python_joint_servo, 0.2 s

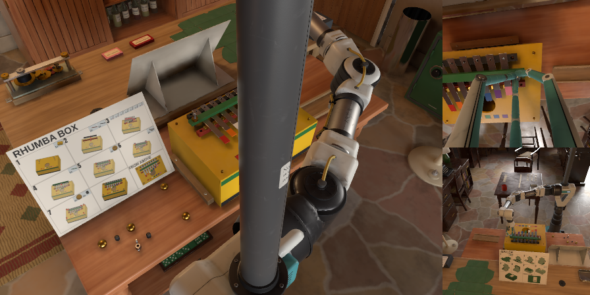R joints 100 71 -85 59 -92 100 -63, 550 -595 963, 0 4 -100, -64 -77 -3, 0, tips 0 -5 198, 7 -2 199, -6 1 199. Torso joints 293. Base. Camera -111 170 1759, 49 -44 -76, -66 -75 0
arm.servo_j([1.751, 1.244, -1.483, 1.026, -1.604, 1.745, -1.099])
arm.gripper.move(0.000)
arm.move_thumb(0.000, -0.005, 0.198)
arm.move_index(0.007, -0.002, 0.199)
arm.move_middle(-0.006, 0.001, 0.199)
torso.move(0.293)
base.move(0.000, 0.000, 0.000)

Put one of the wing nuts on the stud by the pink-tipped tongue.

arm.servo_j([1.751, 1.245, -1.483, 1.023, -1.606, 1.746, -1.101])
arm.move_index(0.002, 0.001, 0.197)
arm.move_middle(-0.001, 0.001, 0.197)
